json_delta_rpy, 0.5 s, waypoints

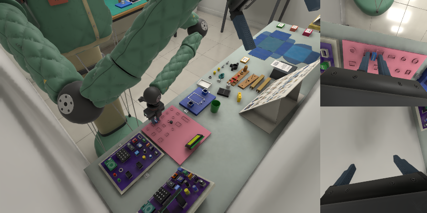R 863 150 1493, 78 -27 -57, -58 4 -81, 110. L 460 130 814, 0 0 -100, -6 100 0, 24. Camera 982 -190 1649, -53 37 -76, 62 78 -6

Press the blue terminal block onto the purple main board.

{"right": {"position": {"x": -0.3, "y": 0.3, "z": 0.2}}, "left": {"position": {"x": 0.0, "y": 0.3, "z": -2.5}, "rotation": {"roll": 0.0, "pitch": -0.1, "yaw": 0.0}, "grip": 0.00}}
